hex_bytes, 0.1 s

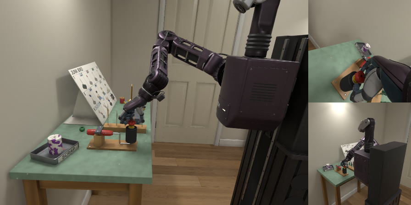R -65 303 647, 1 100 0, -97 1 -25, 22, tips 13 15 90, 14 63 91, 5 37 62, -8 34 55, -18 32 49. Base. Camera 400, 2 30 95, 100 -7 0

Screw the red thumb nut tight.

8047F98018117F65B5B948008008008008008008008008008008008007FC80080D800800800
